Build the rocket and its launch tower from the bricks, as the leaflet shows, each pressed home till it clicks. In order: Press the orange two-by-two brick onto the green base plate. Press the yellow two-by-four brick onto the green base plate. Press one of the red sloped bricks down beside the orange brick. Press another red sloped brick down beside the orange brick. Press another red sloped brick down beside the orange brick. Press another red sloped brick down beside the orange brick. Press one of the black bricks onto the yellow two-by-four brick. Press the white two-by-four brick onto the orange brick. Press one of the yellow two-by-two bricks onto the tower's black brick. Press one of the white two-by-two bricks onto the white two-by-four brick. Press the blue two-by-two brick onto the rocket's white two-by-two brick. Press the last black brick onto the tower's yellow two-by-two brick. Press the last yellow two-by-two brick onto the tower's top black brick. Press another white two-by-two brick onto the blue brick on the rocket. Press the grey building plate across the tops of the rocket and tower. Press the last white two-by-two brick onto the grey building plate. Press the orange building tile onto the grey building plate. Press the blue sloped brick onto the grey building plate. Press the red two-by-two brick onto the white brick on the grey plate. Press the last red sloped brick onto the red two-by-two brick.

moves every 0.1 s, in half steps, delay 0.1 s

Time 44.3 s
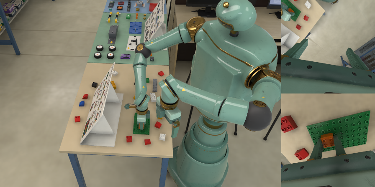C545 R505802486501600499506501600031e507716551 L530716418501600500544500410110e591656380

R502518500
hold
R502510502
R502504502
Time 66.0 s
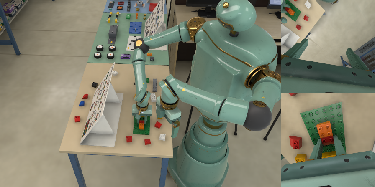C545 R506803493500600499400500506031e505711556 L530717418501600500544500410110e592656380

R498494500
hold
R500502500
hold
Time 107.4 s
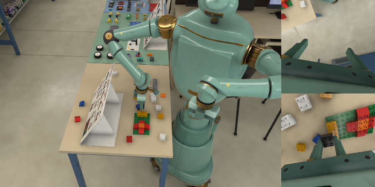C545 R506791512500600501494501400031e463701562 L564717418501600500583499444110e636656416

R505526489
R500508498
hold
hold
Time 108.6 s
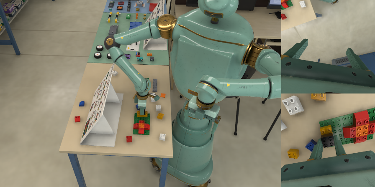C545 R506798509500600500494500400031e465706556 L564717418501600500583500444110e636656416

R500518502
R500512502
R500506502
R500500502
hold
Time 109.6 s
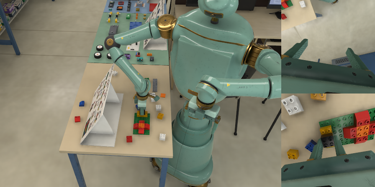C545 R506798509500600500494500400031e465707556 L564717418501600500583500444110e636656416

hold
hold
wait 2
R500482500
R500456500
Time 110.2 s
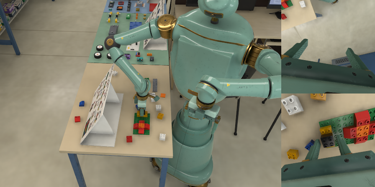C545 R506799509501600500494500400047e465707556 L564717418501600500583499444110e636656416

R500452500
R502474500
hold
R500500502
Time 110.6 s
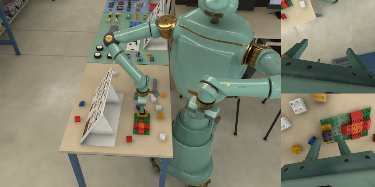C545 R506791509500600500494500400047e464703558 L564716418501600500583500444110e636656416

hold
R500498500
R500500498500498500500 B500500499
R499500494 B499501497
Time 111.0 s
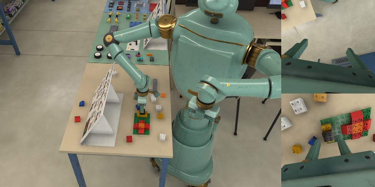C545 R506791509501600500494500400047e464703558 L564717418501600500583499444110e636656416

R499500492500498500500 B499501494
R501498490500498500500 B499501492
R500498488500496500500 B498501491
R498500486500494500500 B498502490
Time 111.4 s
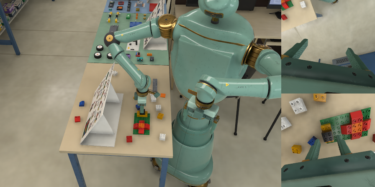C545 R506791509501600500494500400047e464703558 L563717419501600500582500443110e635656416

R498500484500494500500 B498502488
R499500480500494500500 B498502486
R499498478500494500500 B497503485
R497498478500494500500 B497503483
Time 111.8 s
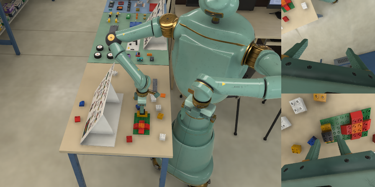C545 R506791509501600500495500400047e467703560 L560717420501600500580500440110e632656415

R499500476500494500500 B497503482
R499500474500492500500 B496503481
R496500470500490500500 B496504479
R498498470498490500500 B496504478
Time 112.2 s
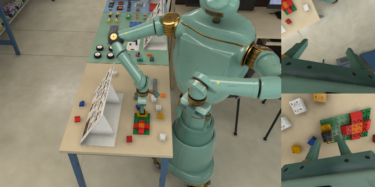C545 R506791509501600500494500400047e470703562 L556717423501600500577499436110e628656414

R498498470498492500500 B496504478
R498500468500490500500 B496504477
R498500468500490500500 B496504476
R497500466500490500500 B496504476
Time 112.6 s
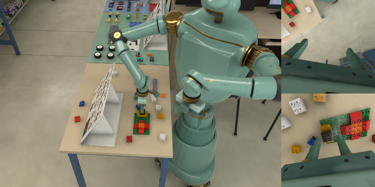C545 R506791508501600500495500400047e475704565 L552717426501600500573499431110e622656412

R497498466500490500500 B495504476
R497498466500490500500 B495504475
R497498466500490500500 B496505475
R497500466500490500500 B496505475
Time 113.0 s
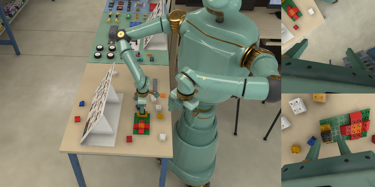C545 R506791508501600500495500400047e480704568 L547717430501600500567499426110e616656411

R497500466500490500500 B495504475
R497498466498490500500 B495504475
R498498468498490500500 B496504476
R498500468500490500500 B496504477
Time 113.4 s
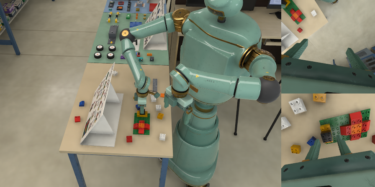C545 R506791508501600500495500400047e486704570 L542717434501600500562499421110e609656410

R498500468500490500500 B496504478
R498498470500492500500 B496504478
R498498472500492500500 B496504479
R499500474500492500500 B496504480
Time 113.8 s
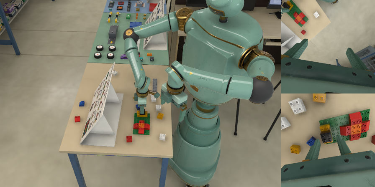C545 R506791508501600500496500400047e491704571 L538717439501600500556499417110e603656410

R499500476500492500500 B497503481
R499498476500494500500 B497503483
R497498478500494500500 B497503484
R499500480498494502500 B497502486
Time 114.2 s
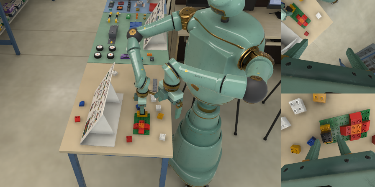C545 R506791508501600500495500400047e496704572 L534717442501600500552499414110e598656410

R500500484498494502500 B498502487
R500500486500496500500 B498502489
R498498488500496500500 B498502490
R500498488500496500500 B499501492
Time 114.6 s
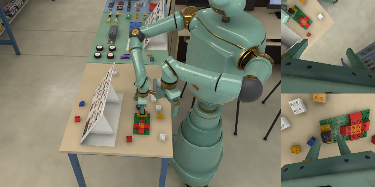C545 R507791508501600500495500400047e499704573 L532717445501600500548499412110e595656411

R501498492 B499501494
R499500496 B499501496
R500500498
hold
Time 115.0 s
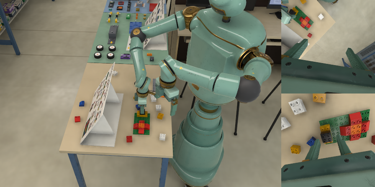C545 R507791508501600500495500400047e501704573 L531717447501600500547499412110e593656411

hold
hold
R503482504500514500500
R505468509500530500500
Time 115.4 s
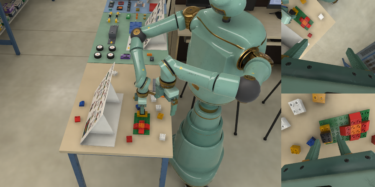C545 R507791508501600500494500400047e501704573 L531717447501600500547499412110e593656411

R512474531500544500500
R523490551500554502500
R531502566500562502500
R534506572500566500500
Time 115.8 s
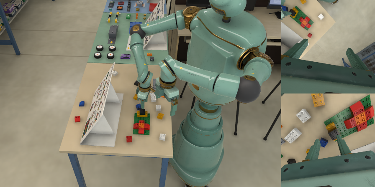C545 R510787515500600500461500408047e500703580 L531717447501600500547500412110e593656411

R534510576500566500500
R535512578500566500500
R535514578500566500500
R534516574500566500500
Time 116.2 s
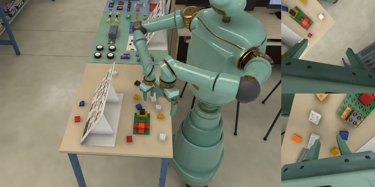C545 R517789532500600499422500438047e503707596 L531717447501600500547500412110e593656411

R531518568500562500500
R526522559502558500500
R517530538502546500500
R508536517500536500500
